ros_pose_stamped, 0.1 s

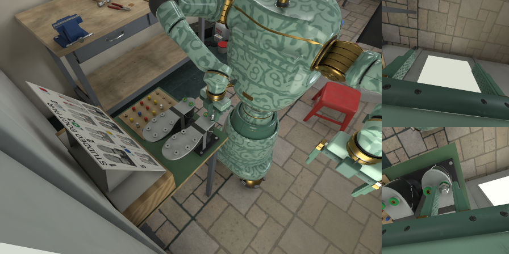R 390 0 156, 0 0 -100, 5 100 0, 26. L 406 412 307, 0 0 -100, 0 100 0, 110. Base. Camera 804 332 830, -38 -43 -82, -73 69 -2
right_pose: {position: {x: 0.3900, y: 0.0003, z: 0.1563}, orientation: {x: 0.023, y: 1.000, z: 0.000, w: 0.002}}
right_gripper: {position: 0.0255}
left_pose: {position: {x: 0.4062, y: 0.4121, z: 0.3071}, orientation: {x: 0.000, y: 1.000, z: 0.000, w: 0.000}}
left_gripper: {position: 0.1100}
base: {forward: 0.0000, left: 0.0000, turn_left: 0.000}

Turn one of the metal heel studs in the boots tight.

right_pose: {position: {x: 0.3907, y: -0.0005, z: 0.1559}, orientation: {x: -0.029, y: 1.000, z: 0.000, w: 0.002}}
right_gripper: {position: 0.0315}
left_pose: {position: {x: 0.4066, y: 0.4119, z: 0.3069}, orientation: {x: 0.000, y: 1.000, z: 0.000, w: 0.000}}
base: {forward: 0.0000, left: -0.0001, turn_left: 0.000}
